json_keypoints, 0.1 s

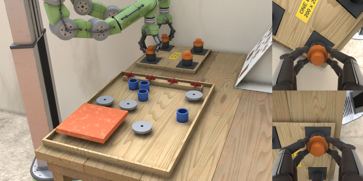R 505 45 881, 0 0 -100, -91 42 0, 44, tips 19 -30 147, 18 30 147, -18 31 147, -18 -31 147. L 597 231 883, 0 0 -100, -99 -11 0, 45, tips 19 30 147, 18 -30 147, -18 -31 147, -18 30 147. Base. Camera 425 -1656 1515, -1 89 -46, 100 -2 -5
{"right": {"points": [505.5, 45.6, 1001.2, 534.4, 31.8, 881.2, 476.3, 58.4, 881.2], "thumb": [18.7, -29.7, 146.7], "index": [18.4, 30.2, 146.6], "middle": [-18.4, 31.0, 147.0], "ring": [-18.4, -31.0, 146.8]}, "left": {"points": [596.9, 231.3, 1002.8, 565.0, 227.6, 882.8, 629.1, 234.4, 882.8], "thumb": [18.8, 30.1, 146.5], "index": [18.4, -30.4, 146.9], "middle": [-18.4, -30.7, 146.8], "ring": [-18.4, 30.3, 146.8]}, "base": [0.0, 0.0, 0.000]}

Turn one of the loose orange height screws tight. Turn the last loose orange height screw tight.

{"right": {"points": [505.2, 46.2, 1000.7, 526.8, 34.6, 880.7, 483.1, 56.5, 880.7], "thumb": [18.8, -27.7, 145.7], "index": [18.4, 27.2, 145.6], "middle": [-18.4, 27.0, 146.0], "ring": [-18.4, -27.0, 145.8]}, "left": {"points": [597.0, 230.5, 1002.1, 572.3, 228.6, 882.1, 621.7, 231.7, 882.0], "thumb": [18.8, 26.1, 145.5], "index": [18.4, -24.5, 144.9], "middle": [-18.4, -24.7, 144.8], "ring": [-18.4, 24.3, 144.8]}}
